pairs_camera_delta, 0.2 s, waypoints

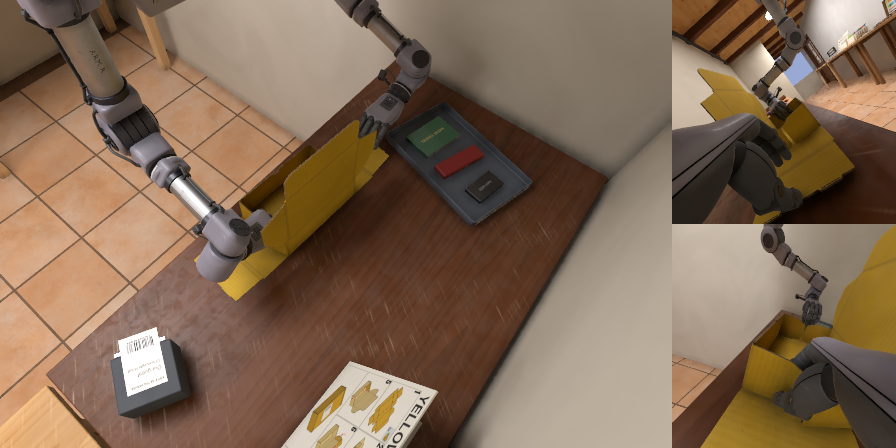R -198 7 1071, -14 9 99, 71 -68 16, 0, tips 16 43 124, 21 56 125, 5 56 126, -11 55 121, -29 51 110. L 79 -236 1196, -33 73 59, 54 -36 76, 37, tips 14 -17 125, 22 -69 125, 5 -69 125, -13 -69 121, -33 -70 109. Base. Camera 1769, 5 -48 -87

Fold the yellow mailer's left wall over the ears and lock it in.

R: position x=-3 y=+2 z=+9 rotation rx=+0.6 ry=-0.9 rz=+0.9 thumb thumb_x=+0 thumb_y=+10 thumb_z=-3 index index_x=-1 index_y=-7 index_z=-2 middle middle_x=+0 middle_y=-5 middle_z=-2 ring ring_x=+0 ring_y=+0 ring_z=+0 little little_x=+0 little_y=+0 little_z=+0 | L: position x=-5 y=-3 z=-18 rotation rx=-0.3 ry=-0.3 rz=+0.1 grip=-15 thumb thumb_x=+1 thumb_y=-11 thumb_z=-2 index index_x=+0 index_y=+0 index_z=+0 middle middle_x=+0 middle_y=+0 middle_z=+0 ring ring_x=+0 ring_y=+1 ring_z=+0 little little_x=+0 little_y=+0 little_z=+0 | base forward=+0 left=+0 turn_left=+0.0
